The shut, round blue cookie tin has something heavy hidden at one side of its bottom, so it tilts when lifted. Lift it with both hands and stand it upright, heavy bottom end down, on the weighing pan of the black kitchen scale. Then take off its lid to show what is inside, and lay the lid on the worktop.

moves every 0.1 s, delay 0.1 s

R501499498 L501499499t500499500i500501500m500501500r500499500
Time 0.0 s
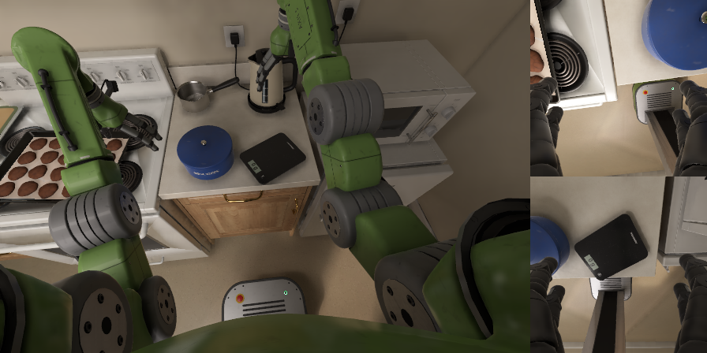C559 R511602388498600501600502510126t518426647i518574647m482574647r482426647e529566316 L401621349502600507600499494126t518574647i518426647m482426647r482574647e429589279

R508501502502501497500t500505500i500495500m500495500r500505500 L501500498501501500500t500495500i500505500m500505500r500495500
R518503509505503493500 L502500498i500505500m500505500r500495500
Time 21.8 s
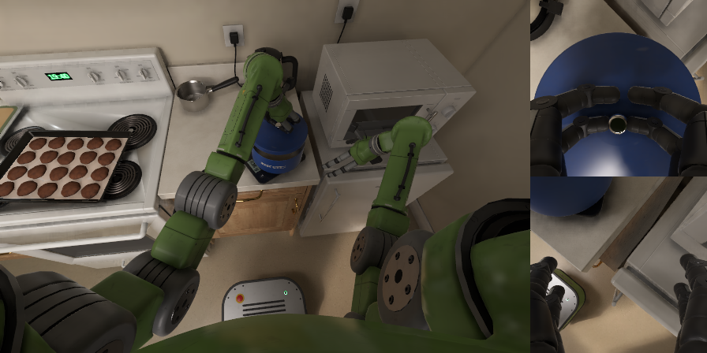C559 R563656359464586535569500572126t519426647i518574647m482574647r482426647e553613268 L511636381526592530576500435006t518516628i518493626m482484629r482515629e468601293

hold
L497499498i500501499r500491495
L486499498500498500500
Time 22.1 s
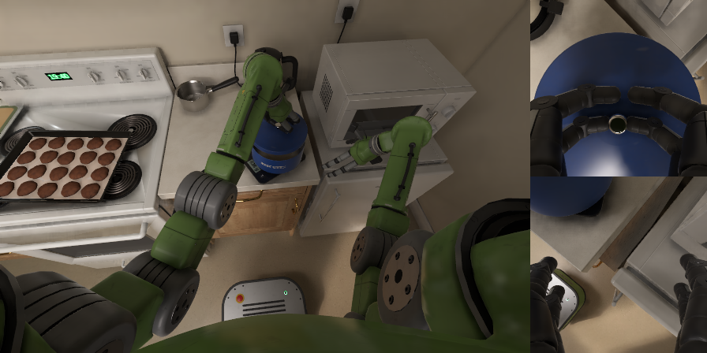C559 R563656359464587535569500572126t519426647i518574647m482574647r482426647e553613268 L511636381526592530576500435006t518516628i518494626m482484629r482515629e467601293

L473499498500496500500
L461499497500493500500i500499500r500491496
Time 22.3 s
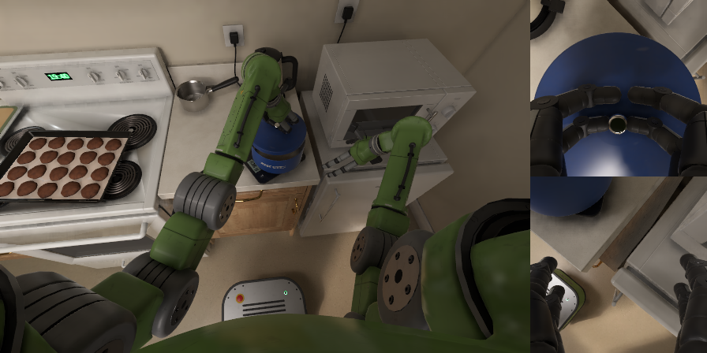C559 R563656359464586535569500572126t519426647i518574647m482574647r482426647e553613268 L507636381525592530578500437005t518516628i518494625m482484629r482515629e465602292

L452498496500492500500
L449498496500492500500e480508492
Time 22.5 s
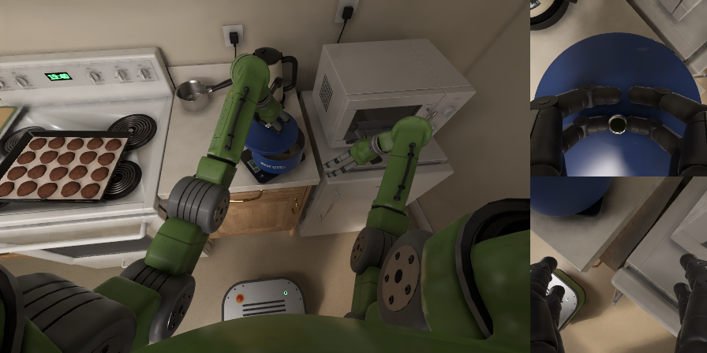C559 R563656359464586535569500572126t519426647i518574647m482574647r482426647e553613268 L498636380523592532581500441006t518516628i518494625m482484629r482515629e460604289

L449498497500491500500r500491495e480507493
L448499497499491500500t500499500i500501500m500510495e481505494
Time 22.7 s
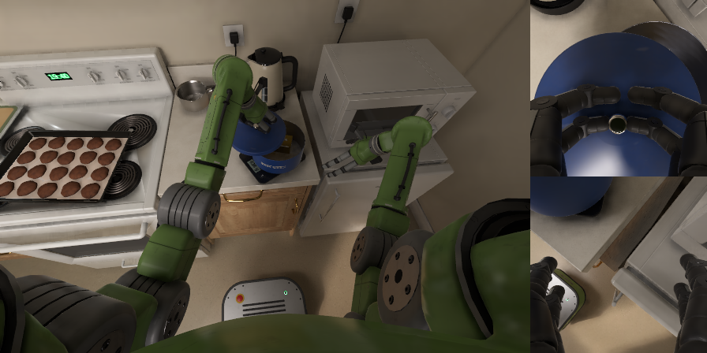C559 R563656359464587535569500572126t519426647i518574647m482574647r482426647e553612268 L487635380521592534585500447006t518516628i518494626m482484629r482515629e456605288

L449500497499491500500e481503495
L449503497500491501500e482505494
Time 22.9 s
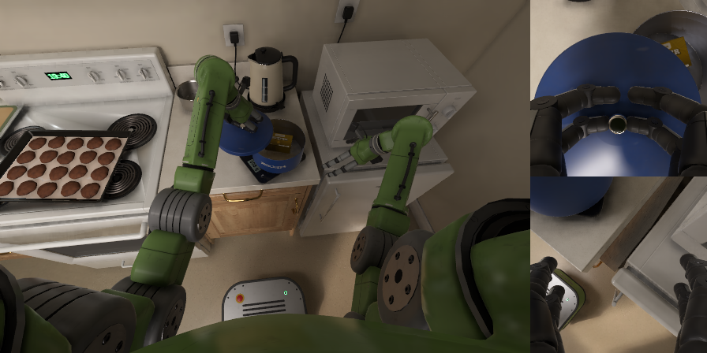C559 R563656359464586535569500572126t519426647i518574647m482574647r482426647e553612268 L475635379519592535588499452005t518515628i518494626m482484629r482515629e452606286

L451509497500491501500e483507494
L457520497500491500500m500509495
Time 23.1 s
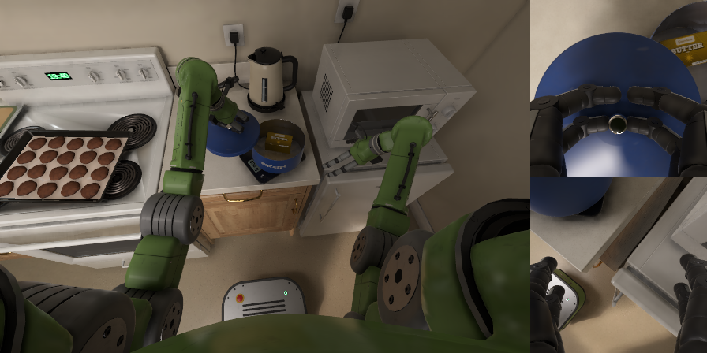C559 R563656359464586535569500572126t519426647i518574647m482574647r482426647e553612268 L464636379517592536591500459004t518515628i518494626m482484629r482515629e448608284

L463531498500491500500t500501500i500499500m500509496r500491496
L468538498500491501500
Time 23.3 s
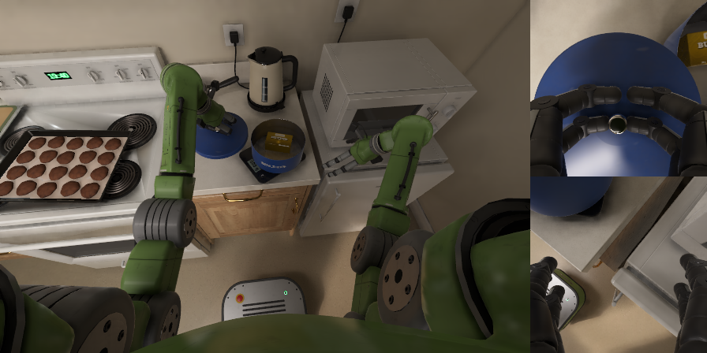C559 R563655359464587535569500572126t519426647i518574647m482574647r482426647e553612268 L455642379515592537594499465004t518515628i518494626m482484629r482515629e445611282

L472541498500492501500
L478542498500494500500
